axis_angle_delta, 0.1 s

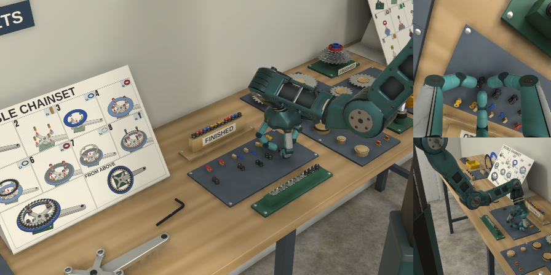R 363 292 5, 0 0 -100, -71 70 0, 22, tips 0 -20 136, 17 10 136, -17 10 136. Base. Camera -808 364 843, 82 9 -56, 9 -100 -3

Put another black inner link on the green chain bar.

position: 0.0 0.0 -0.6; rotation: 0.37 -0.11 -0.92 0.2; gripper: 2.3; thumb: 0.0 0.1 0.0; index: 0.0 0.0 0.0; middle: 0.0 0.0 0.0
base: 0.0 0.0 0.0
